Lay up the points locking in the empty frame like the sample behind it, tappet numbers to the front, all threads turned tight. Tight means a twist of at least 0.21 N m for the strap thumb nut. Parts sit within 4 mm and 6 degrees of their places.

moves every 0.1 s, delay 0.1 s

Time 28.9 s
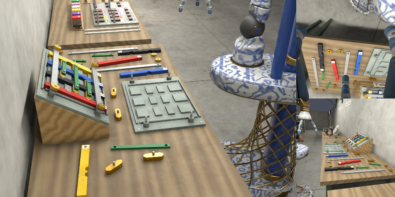C530 R558629690500600500479500402142t500418647i571541647m429541647e630555654

hold
R498501500t500506500i495497500m505497500
R494503499500499500500t500512500i490494500m510494500
R484509497500497500500t500511500i490494500m510494500
R471517495500495500500t500509499i491495499m509495499
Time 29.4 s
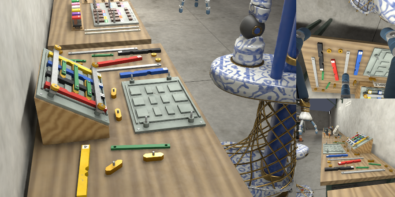C530 R555631690500600500481500402126t500429647i561535647m439535647e626554654

R460524494500493500500t500506500i491495500m509495500
R454527493500491500500t500505500i490495500m510495500
R451529492500491501500t500506500i490494500m510494500
R450530492500491501500t500507500i490494500m510494500
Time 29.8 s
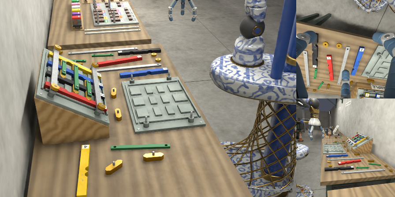C530 R536642687501600500493500400103t500437647i550529647m450529647e603555649

R450529492499491501500t500508500i490494500m510494500
R451529492499491501500t500508500i490494500m510494500
R451529492500491502500t500508500i496498500m504498500
R451529492500491502500t500508500i496498500m504498500
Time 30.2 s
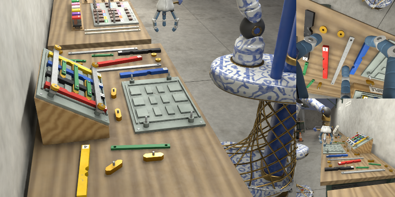C530 R515655684501600500507500400080t500447647i539523647m461523647e580563646

R450529492500491501500t500508500
R450530493500491501500t500501500
R450530493500491502500t500508499i487493497m513493497e459533501
R451529492499491502500t500503500i499499500m501499500e461536502
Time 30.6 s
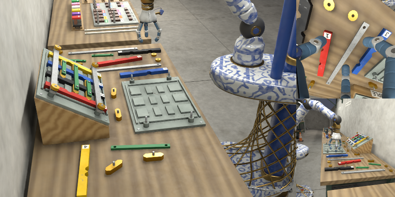C530 R493668681501600500520500402068t500454647i535520646m465520646e561576646

R451529492499491501500t500506499i496497499m504497499
R451529493500491501500t500501500i505503501m495503501
R453527493500491502500
R458524493500492502500
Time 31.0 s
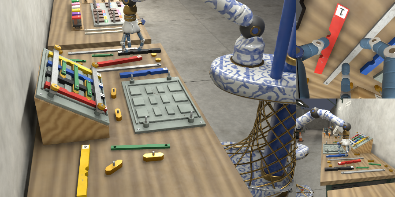C530 R472680678501600500533500406066t500458646i535520646m465520646e545595649

R469518496500495502500i502501500m498501500
R482511498499497501500
R492504499
hold
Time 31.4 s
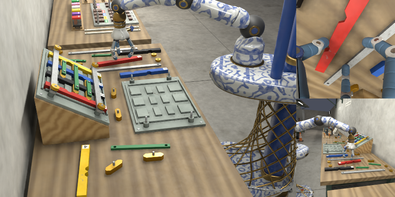C530 R464686676501600500539499408068t500458646i536521646m464521647e540607652

R499499500500500501500
hold
hold
hold
hold
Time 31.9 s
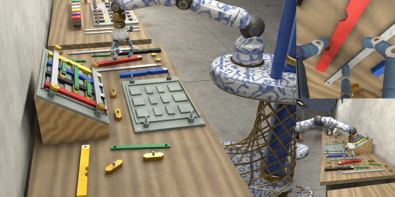C530 R463686676500600500539500408068t500458646i537521646m463521646e539607653

R500499501
hold
hold
R499500500
R499504501
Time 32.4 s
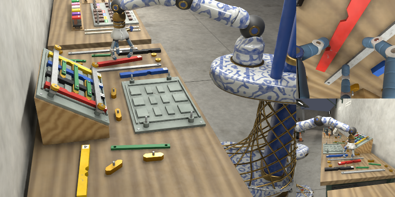C530 R463685676500600500539500408068t500458646i537521646m463521646e539608653

R500508502
R500510502
R500510501500501500500
R500512500
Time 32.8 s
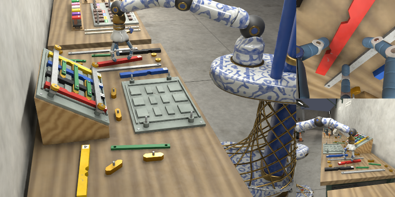C530 R463689677500600500539500408068t500458646i537521646m463521646e539609653

R500513500
R500511500
R500509500
R500505500
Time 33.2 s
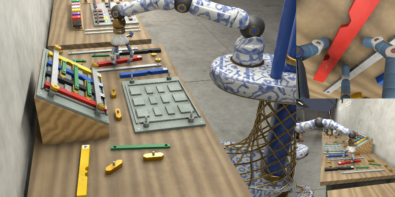C530 R463694677500600500538500408068t500458646i537521646m463521646e538612653

hold
hold
Rt500505500i496497500m504497500
R500500500
Rt500504500i496498500m504498500
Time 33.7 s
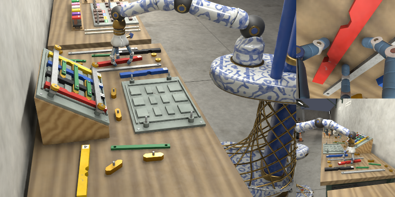C530 R463695677500600500538500408062t500461646i534519647m466519647e538612653

Rt500504500i496498500m504498500
Rt500505500i496498500m504498500
Rt500499500i496498500m504498500
Ri496498500m504498500
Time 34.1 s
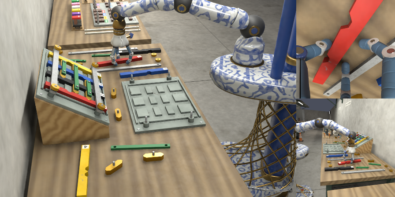C530 R463695677500600500538500408055t500464647i530517647m470517647e538612653

Ri496498500m504498500
Ri496498500m504498500
Ri496497500m504497500
Ri496497500m504497500
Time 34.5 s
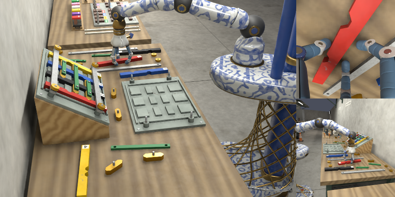C530 R463695677500600500538500408048t500462646i525515647m475515647e538612653

Ri496498500m504498500
Ri496498500m504498500
Ri496498500m504498500
Ri496498500m504498500
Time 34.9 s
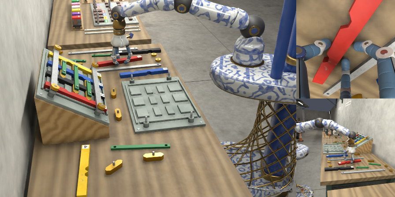C530 R463695677500600500538500408041t500462646i521512647m479512647e538612653

Ri496498500m504498500
Ri496498500m504498500
Ri496497500m504497500
Ri496497500m504497500
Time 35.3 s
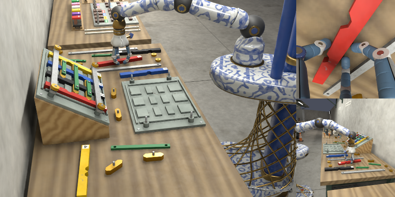C530 R463695677500600500538500408035t500462646i517510647m483510647e538612653

Ri496497500m504497500
Ri495498500m505498500
Ri495498500m505498500
Ri495497500m505497500
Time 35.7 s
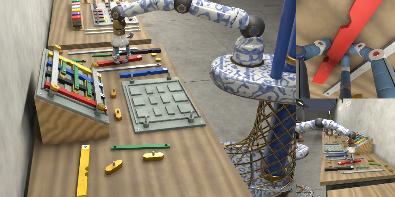C530 R463695677500600500538500408027t500462646i512507647m488507647e538612653

Ri495497500m505497500
Ri495497500m505497500
Ri498499499m502499499
Rt500511497i487493491m513493491
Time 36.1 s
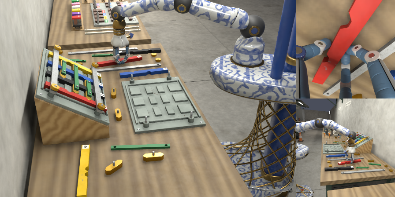C530 R463695677500600500538500408018t500463646i506504646m494504646e538612653

Rt500522494i477486481m523486481
Rt500528490i470483473m530483473
Ri471483474m529483474
Rt500527489
Ri471483474m529483474
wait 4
R501499499
hold
hold
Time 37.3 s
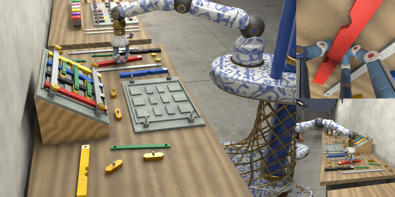C530 R463695677500600500538500408015t500465646i505503645m495503645e538612653

hold
hold
R501497501
R501495501
R500490500
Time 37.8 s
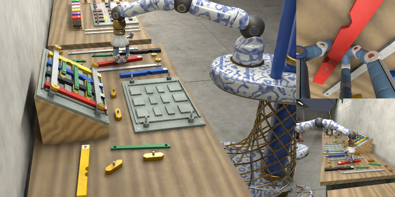C530 R463695677501600500538499408015t500466646i505503646m495503646e538611653

R500483499
R502475495
R505468489
R509466480e510474481
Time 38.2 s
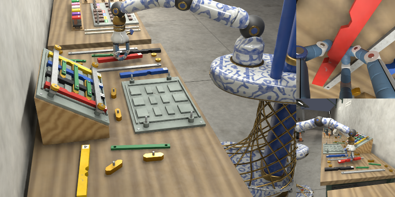C530 R463688675500600499538499407015t500466646i505503646m495503646e539608653

R513469472501501500500e513471475
R515476463501502500500
R517481459500502500500
R519488457
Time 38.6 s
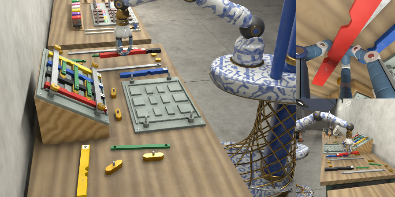C530 R469677660500600499536500407015t500466646i505503646m495503646e546593641

R519493457500501499500
R518496456500502499500
R518497457500502500500
R519497457500502500500
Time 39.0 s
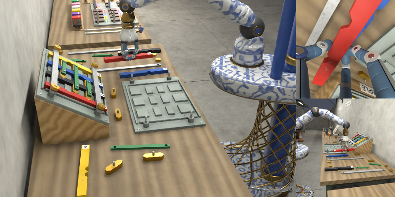C530 R477676641500600499533499406015t500466646i505503646m495503646e554585631

R519496457e515489477
R518496457500502499500e514492477
R518497457e514494479
R518497458500502500500e514494481
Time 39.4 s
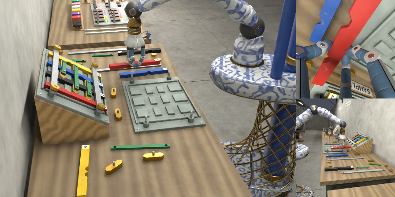C530 R485676622500600499531499405015t500466646i505503646m495503646e560581622

R519497458500502500500
R519497457
R518497457500501499500
R518497458500502499500
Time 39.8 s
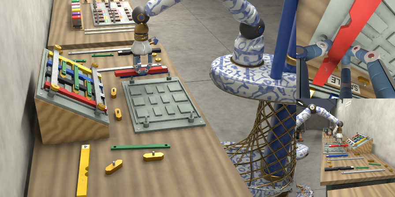C530 R492676606500600498529498404015t500466646i505503646m495503646e565580616

R518496458500502500500
R519496458499502500500
R519497457e512502481
R518497458500502499500
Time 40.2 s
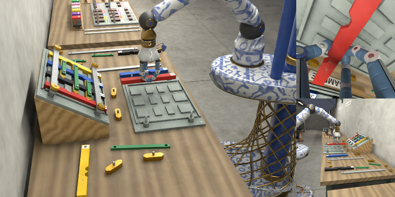C530 R500676585500600497526497403015t500465646i505503646m495503646e572579607

R518497457
R518497458500502500500
R518497458
R519498458500502500500
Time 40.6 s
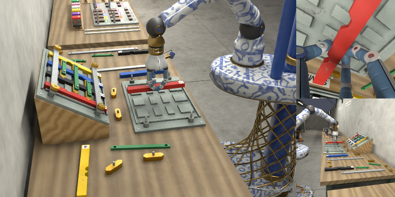C530 R507676566501600497523497403015t500466646i505503646m495503646e576582600

R519501458
R518506459499501500500
R516511463499502500500e505515480
R513513470e504515481
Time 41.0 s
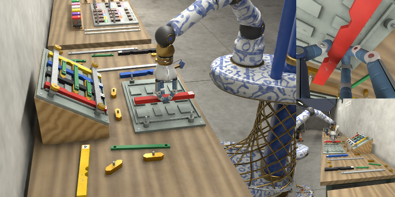C530 R515679548501600496520496402015t500465646i505503646m495503646e578587592

R511512477500501500500
R507507487
R503503494
hold
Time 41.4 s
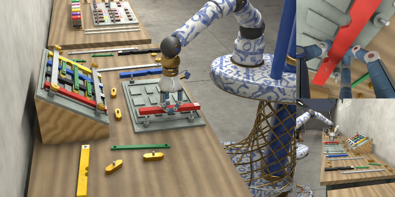C530 R518684541501600496519496402015t500466646i505503646m495503646e579591587

hold
hold
hold
hold
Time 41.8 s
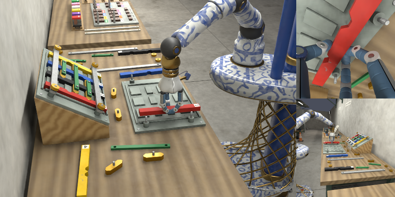C530 R518685541501600496519496402015t500466646i505503646m495503646e579591587

R500497501
R500497502
hold
hold
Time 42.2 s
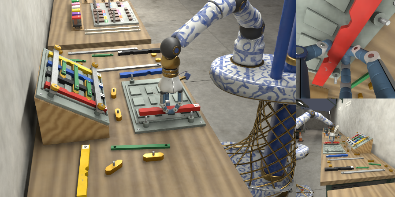C530 R518685541501600496519496402015t500466646i505503646m495503646e579591588

hold
R498498501498500499500
R496500502495500497500
R495501502494500497500
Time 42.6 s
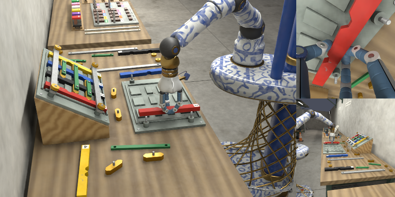C530 R517685541502600492519492402015t500465646i505503646m495503646e577591589

R497501501495500498500
R498501501496500499500
R499501502497500499500
R499503502
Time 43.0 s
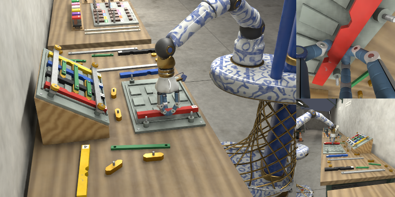C530 R516687541505599486519485403015t500465646i505503646m495503645e574591591

R500505501
R500505500
R500502501
R501499501
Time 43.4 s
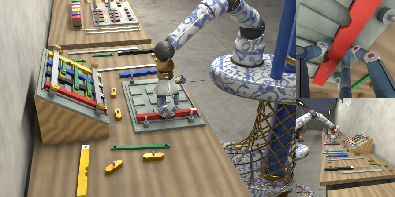C530 R516690541505599485519485403015t500465646i505503646m495503645e574592591

hold
hold
R500499500500500500500t500520493i477486481m523486481
R500499499t500507498i491495495m509495495
